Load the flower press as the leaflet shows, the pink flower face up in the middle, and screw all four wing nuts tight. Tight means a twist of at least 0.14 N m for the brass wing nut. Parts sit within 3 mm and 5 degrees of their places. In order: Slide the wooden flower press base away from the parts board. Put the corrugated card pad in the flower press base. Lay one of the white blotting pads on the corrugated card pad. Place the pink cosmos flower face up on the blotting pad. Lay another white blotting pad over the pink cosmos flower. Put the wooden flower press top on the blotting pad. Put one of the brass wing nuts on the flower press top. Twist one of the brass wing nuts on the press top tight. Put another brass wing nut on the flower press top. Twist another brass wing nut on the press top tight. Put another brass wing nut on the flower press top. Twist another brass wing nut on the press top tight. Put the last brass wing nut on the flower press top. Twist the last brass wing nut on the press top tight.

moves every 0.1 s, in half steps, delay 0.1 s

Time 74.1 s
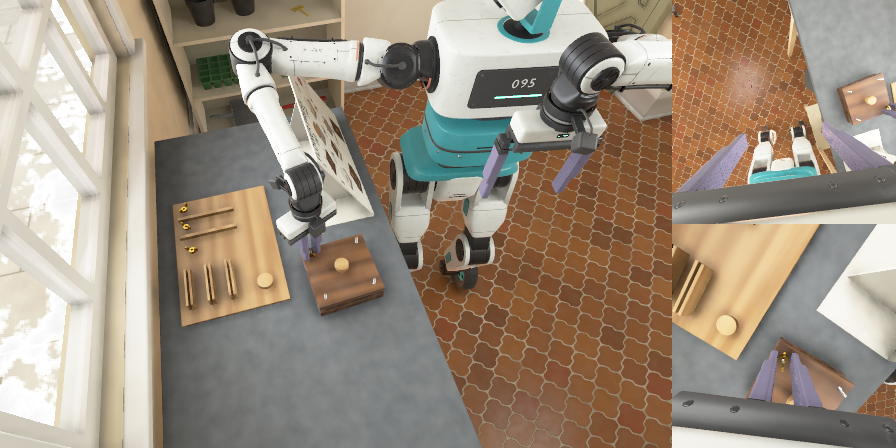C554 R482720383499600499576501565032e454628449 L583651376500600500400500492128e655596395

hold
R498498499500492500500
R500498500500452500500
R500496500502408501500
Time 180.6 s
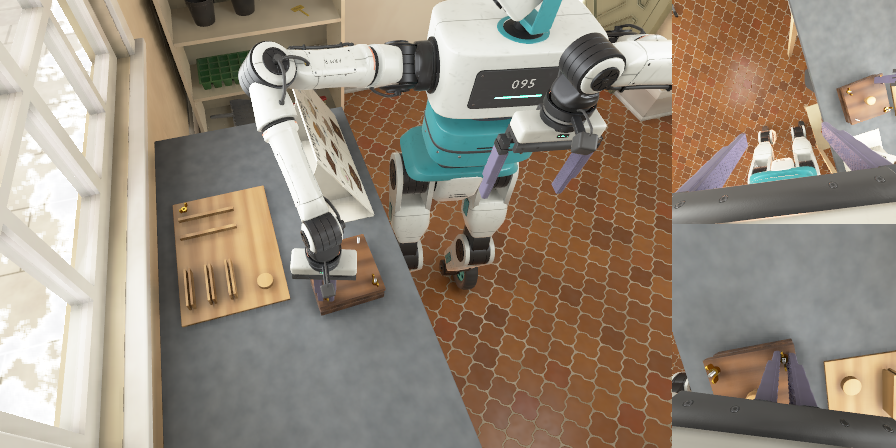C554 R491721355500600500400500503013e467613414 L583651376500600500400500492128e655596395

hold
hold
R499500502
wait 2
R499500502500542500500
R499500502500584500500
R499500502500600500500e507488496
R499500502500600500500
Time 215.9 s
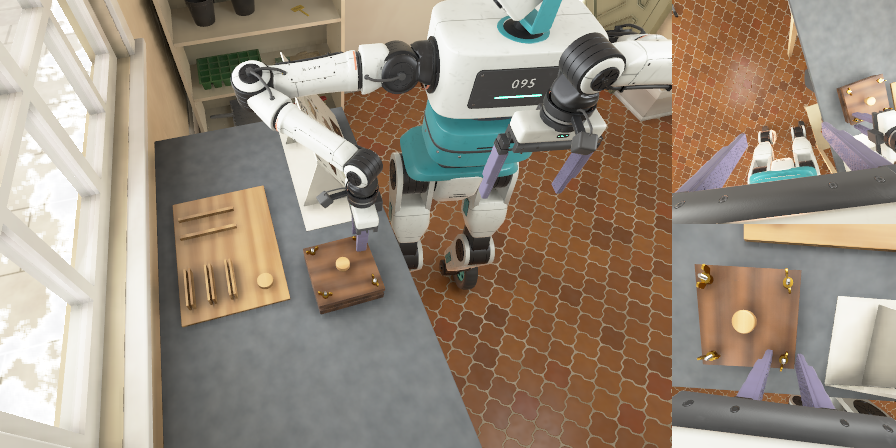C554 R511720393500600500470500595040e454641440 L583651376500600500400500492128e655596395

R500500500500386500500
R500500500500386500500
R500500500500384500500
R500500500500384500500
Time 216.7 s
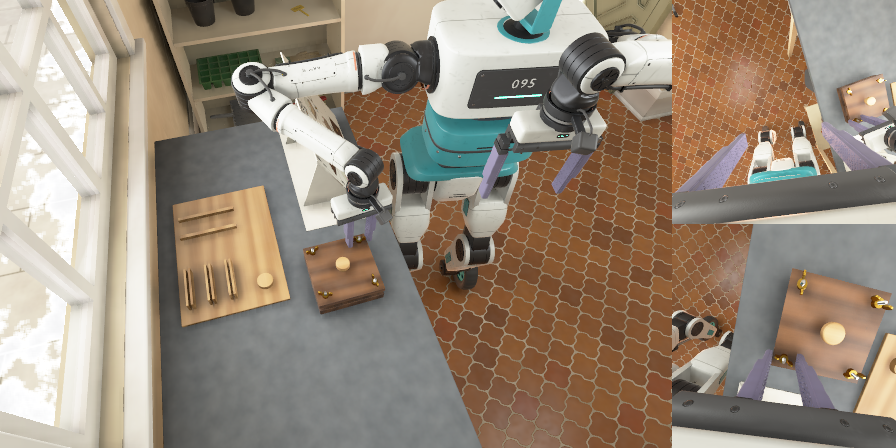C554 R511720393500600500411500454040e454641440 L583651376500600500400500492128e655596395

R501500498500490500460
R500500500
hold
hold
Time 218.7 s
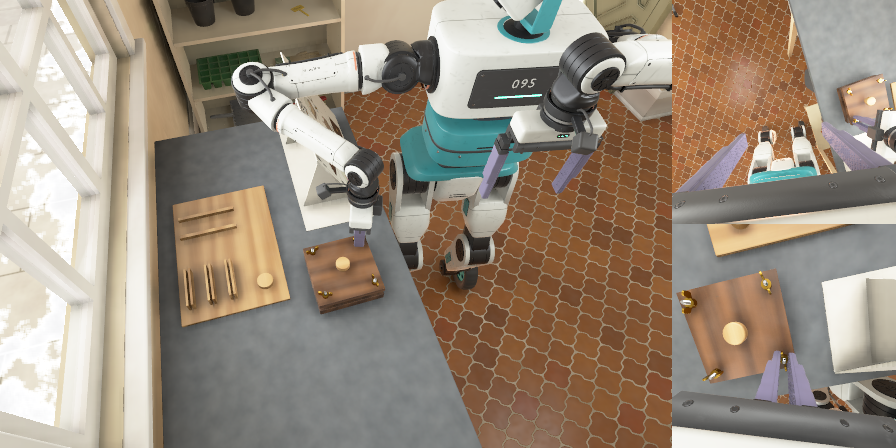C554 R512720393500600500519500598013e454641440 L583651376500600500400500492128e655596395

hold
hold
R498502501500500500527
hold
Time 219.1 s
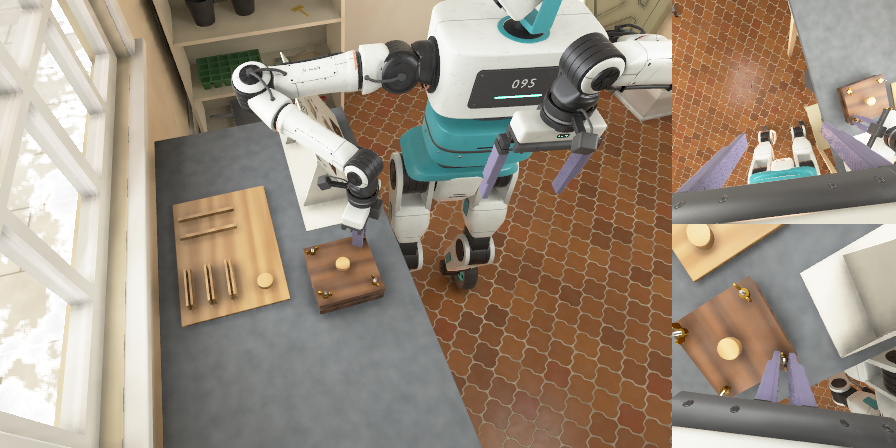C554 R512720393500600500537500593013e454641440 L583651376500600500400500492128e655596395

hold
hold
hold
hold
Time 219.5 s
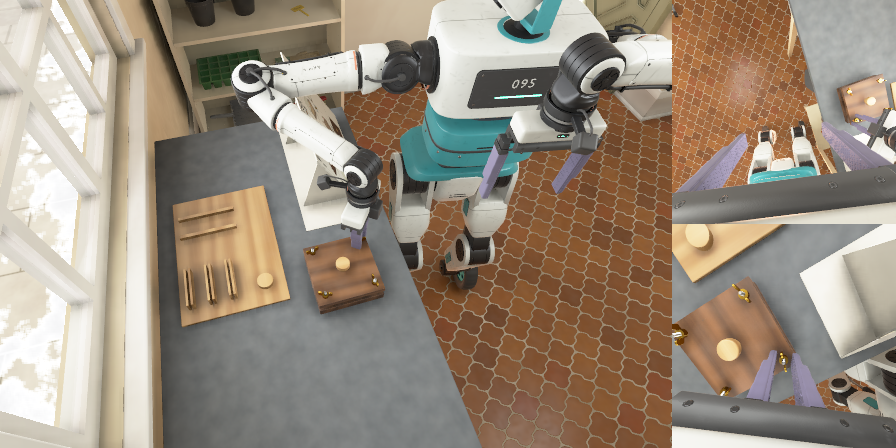C554 R511721393500600500538500593036e454641440 L583651376500600500400500492128e655596395

R502500499500492500500
R501500498500456500500
R500498500500418500500
R500498500500400500500
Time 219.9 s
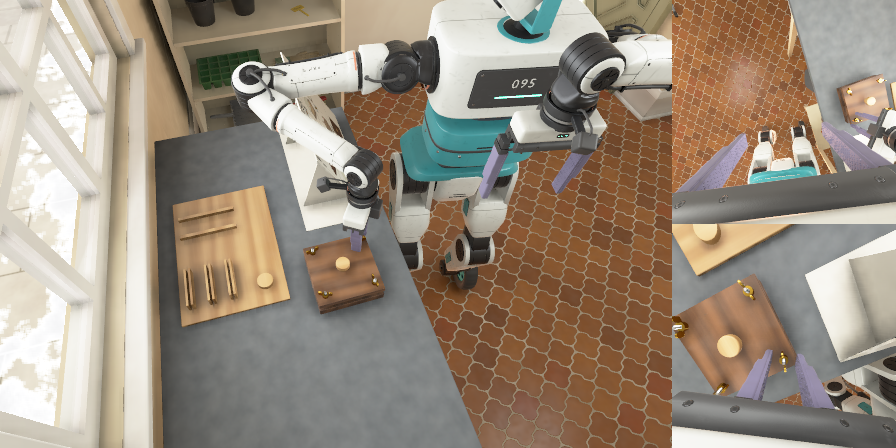C554 R511721393500600500524500597040e454641440 L583651376500600500400500492128e655596395

R500500500500396500500
R500500500500396500500
R500500500500396500500
R502500501500396500500
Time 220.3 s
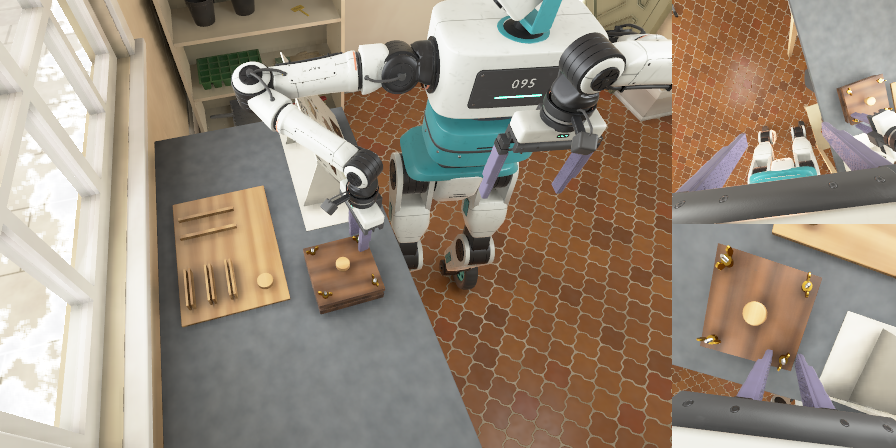C554 R511721393500600500450500586040e454641440 L583651376500600500400500492128e655596395

R500500500500396500500
R500500500500396500500
R500500500500398500500
R500500500500398500500
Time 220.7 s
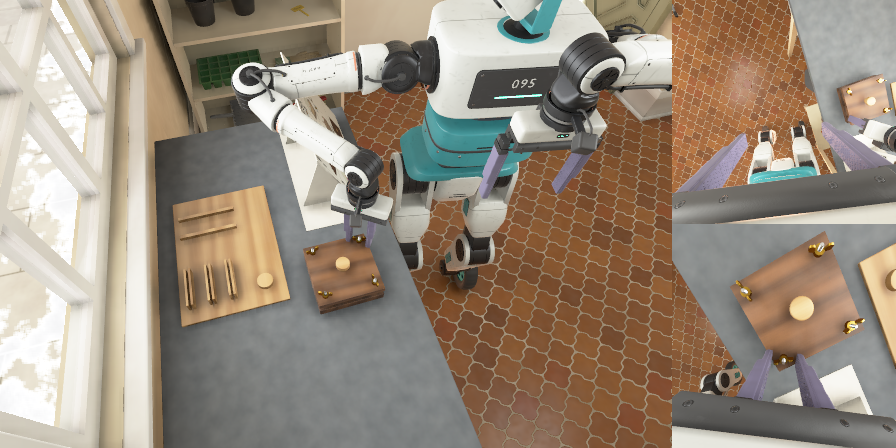C554 R511721393500600500403500525040e454642440 L583651376500600500400500492128e655596395

R500500500500396500500
R500500500500396500500
R500500500501396498500
R500500500501396498500
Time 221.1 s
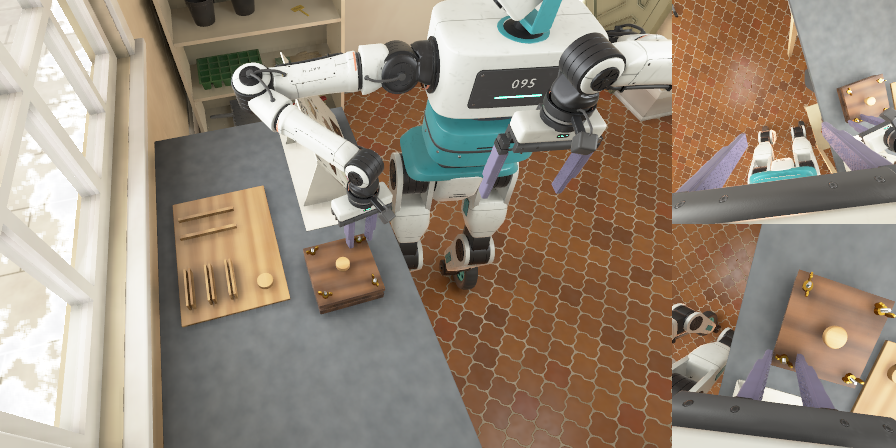C554 R512721393499600500414499449040e454642440 L583651376500600500400500492128e655596395

R500500500500404500500
R500500500500440500500
R500500500500480500460
hold
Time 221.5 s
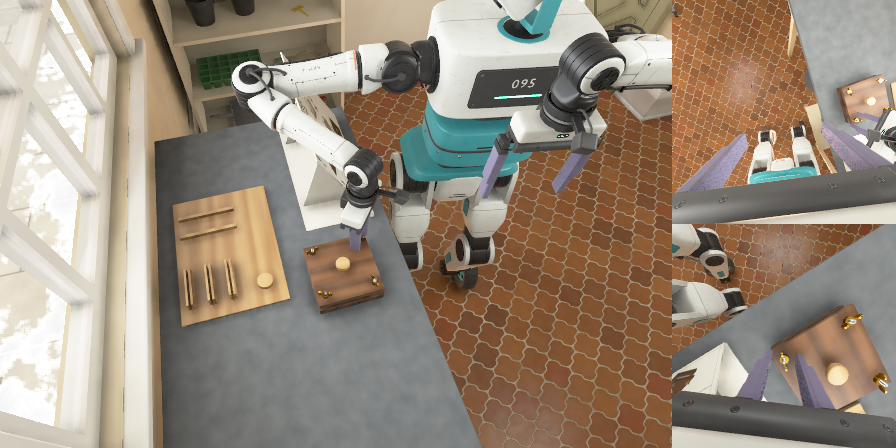C554 R512720393500600500462500407040e454641440 L583651376500600500400500492128e655596395

hold
hold
hold
hold
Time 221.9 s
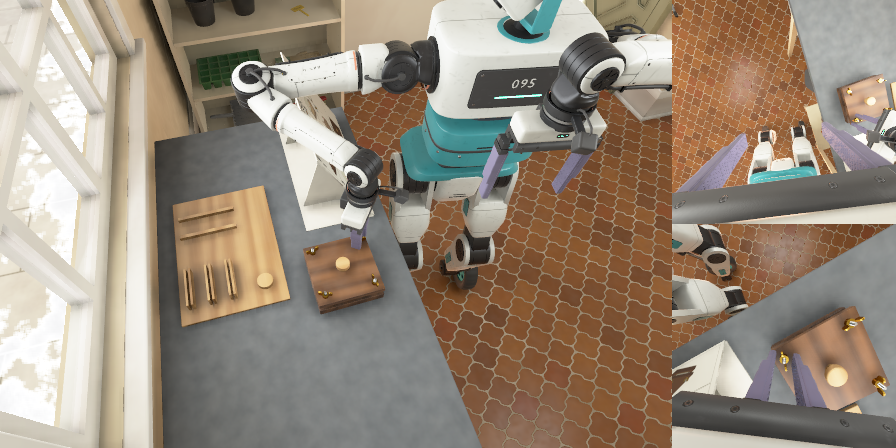C554 R511720393500600500463500407017e454641440 L583651376500600500400500492128e655596395

hold
hold
R500502500500540500500
R500502500500580500500
R500502500500596500500
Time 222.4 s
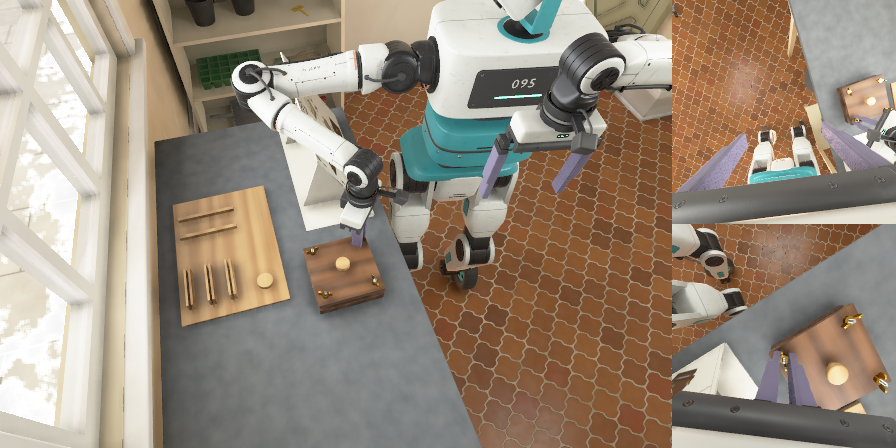C554 R511720393500600500452500412013e454641440 L583651376500600500400500492128e655596395

R500502500500598500500
R500502500500598500500
R500502500500594500500
R500502500500576500500
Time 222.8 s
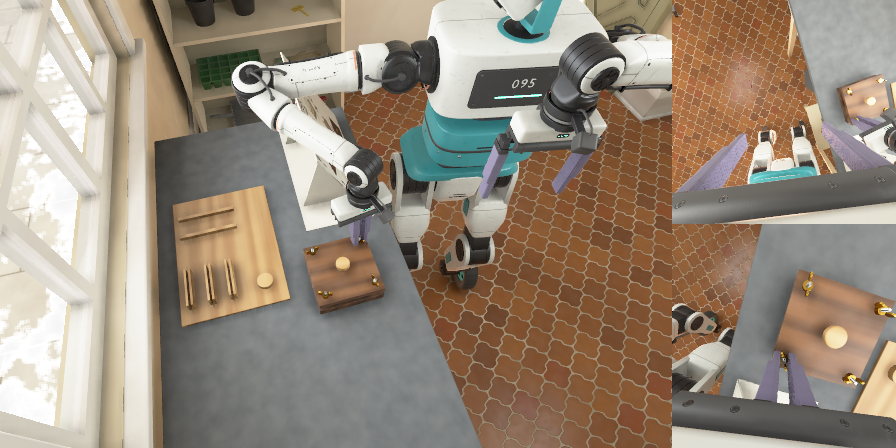C554 R512721393500600500406500466013e454641440 L583651376500600500400500492128e655596395

R500502500500554500500
R500502500500530500500
hold
hold
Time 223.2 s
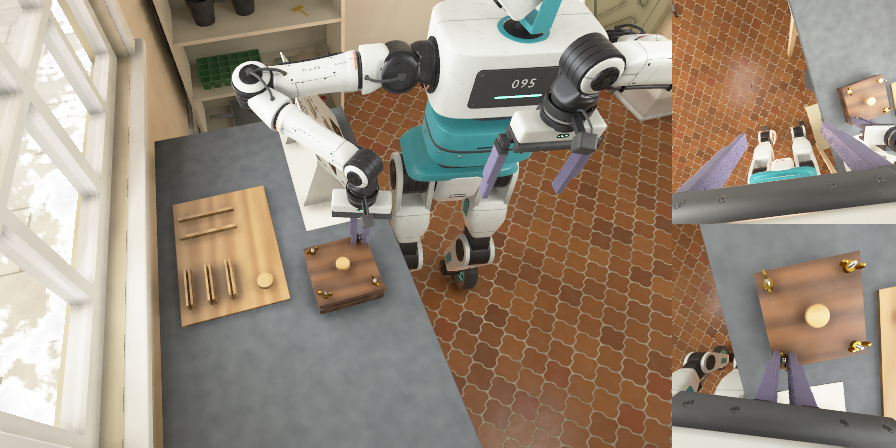C554 R512721393500600500400500507013e454641440 L583651376500600500400500492128e655596395

R498502499500502500523
hold
hold
hold
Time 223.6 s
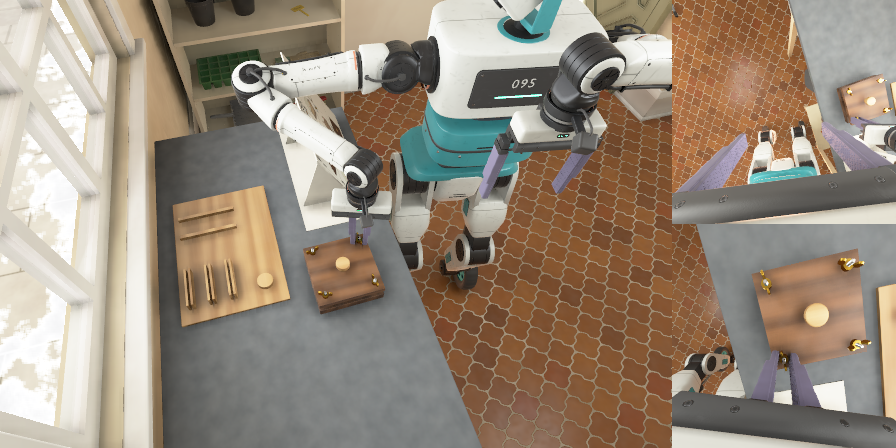C554 R511721393500600500400500508029e454641440 L583651376500600500400500492128e655596395

hold
hold
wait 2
R500468500
R500436500500500500515
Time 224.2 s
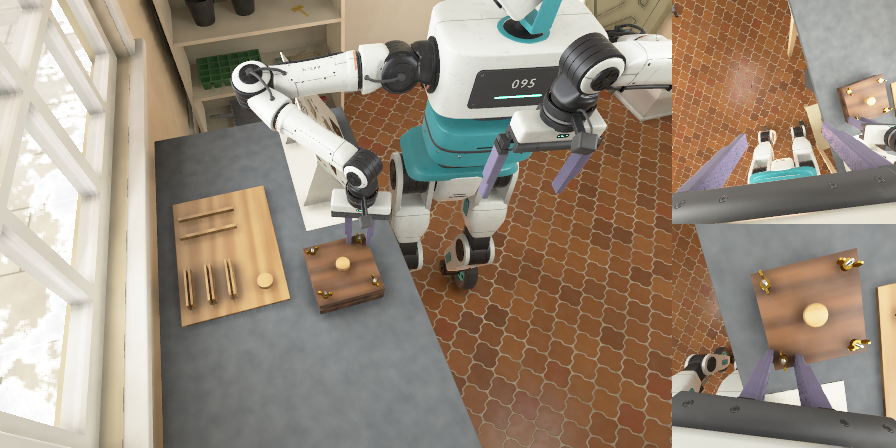C554 R511720393500600500400500509036e454641440 L583651376500600500400500492128e655596395

R502420501
R502416501500500500534
R500414500
R500418500
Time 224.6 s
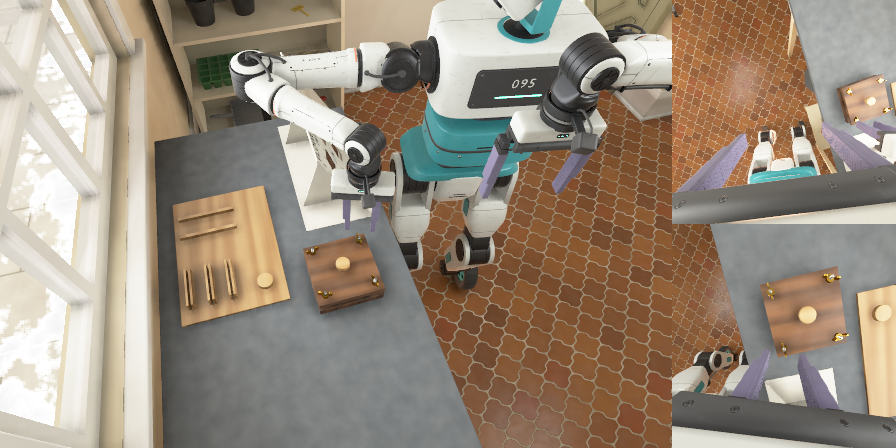C554 R512702393500600499400500509059e454635441 L583651376500600500400500492128e655596395

R500450500
R498484501
hold
hold
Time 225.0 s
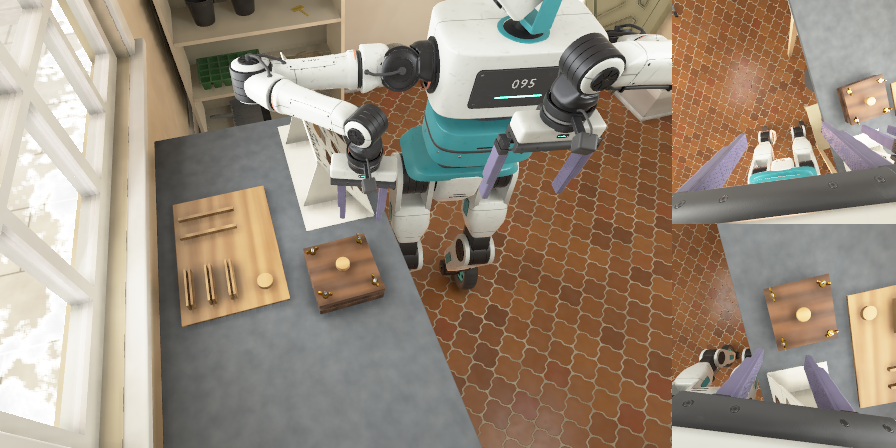C554 R511693393500600499400500509070e454636441 L583651376500600500400500492128e655596395

hold
hold
R501500498
R502500499
hold
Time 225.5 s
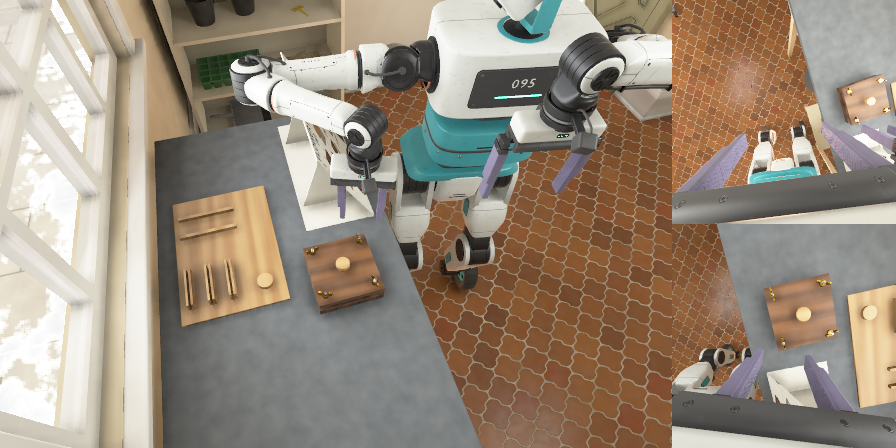C554 R512693393500600500400500509070e454637440 L583651376500600500400500492128e655596395

hold
hold
hold
hold
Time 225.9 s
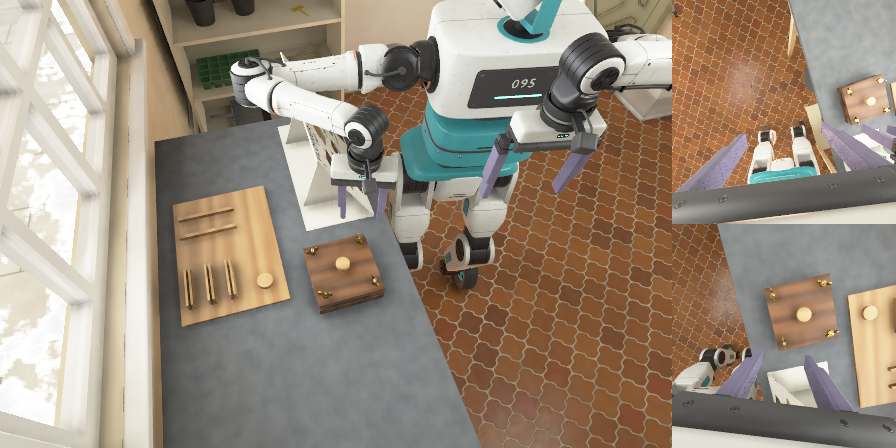C554 R512693393500600500400500509070e454638440 L583651376500600500400500492128e655596395

hold
hold
hold
hold
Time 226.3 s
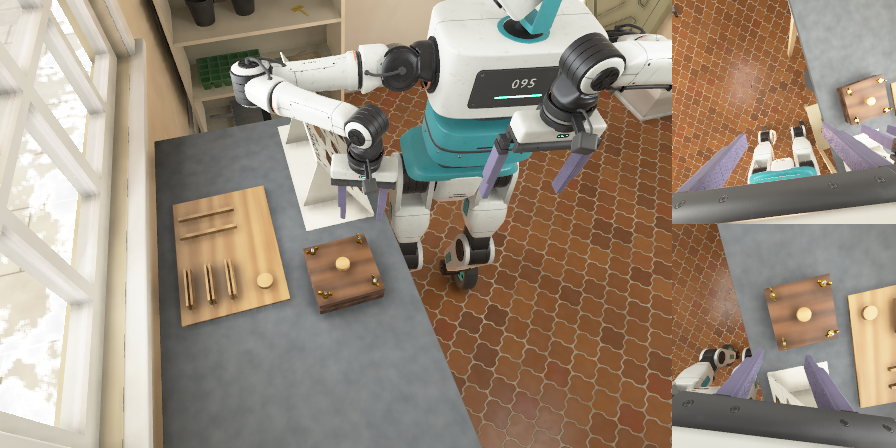C554 R512693393500600500400500509070e454638440 L583651376500600500400500492128e655596395

done
